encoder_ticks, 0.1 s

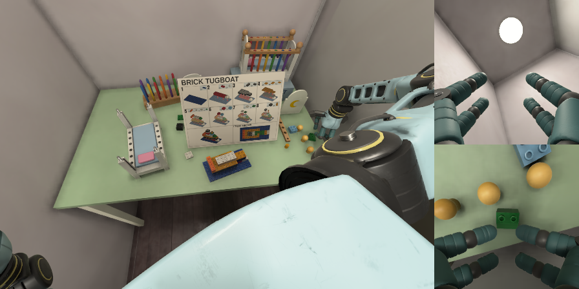R joints 38 97 -91 69 122 -45 5, 219 -681 42, 0 0 -100, 69 -73 0, 18, tips 19 -17 109, 19 17 109, -19 17 109, -19 -17 109. L joints -28 5 7 137 -9 64 98, 293 214 490, 14 -27 95, -2 -96 -27, 46, tips 19 31 131, 19 -32 131, -19 -31 131, -19 31 131. Torso joints 731. Base. Head -34 57. Camera 108 -40 659, 44 -31 -84, -57 -82 0
2478,3155,1017,2834,3432,1532,2106,18,19,-17,109,19,17,109,-19,17,109,-19,-17,109,1728,2105,2130,3604,1940,2778,3168,46,19,31,131,19,-32,131,-19,-31,131,-19,31,131,731,0,0,2048,1656,2700

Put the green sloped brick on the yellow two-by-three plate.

2470,3132,1006,2812,3449,1546,2132,18,19,-18,109,19,17,109,-19,17,109,-19,-17,109,1728,2105,2130,3604,1941,2779,3168,46,19,32,130,19,-32,131,-19,-32,131,-19,31,132,731,0,0,2048,1656,2700
